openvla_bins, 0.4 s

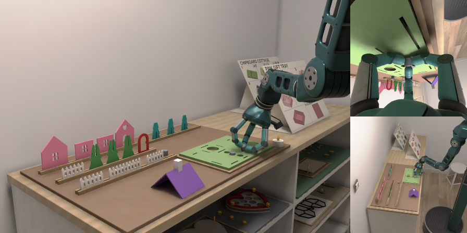R 217 106 1117, -41 91 3, -13 -3 -99, 17, tips 0 -18 136, 14 8 136, -14 8 136. Base. Camera 1193, -1 -97 -23

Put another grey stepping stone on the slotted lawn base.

128 128 128 128 128 128 24 128 127 129 130 129 130 127 130 129 128 128 128
